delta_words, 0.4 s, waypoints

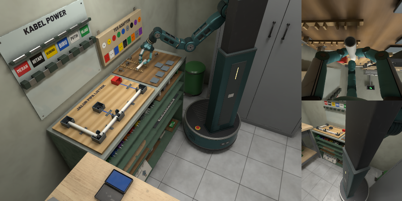R -117 901 1386, -38 77 -52, 52 -28 -80, 24, tips 0 -18 152, 15 9 149, -22 13 152. Base. Camera 1823, -4 68 73, 100 6 0

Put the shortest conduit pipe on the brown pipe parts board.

R right 1 down 19 close 14t500509496i491494495m499500500 B500500500
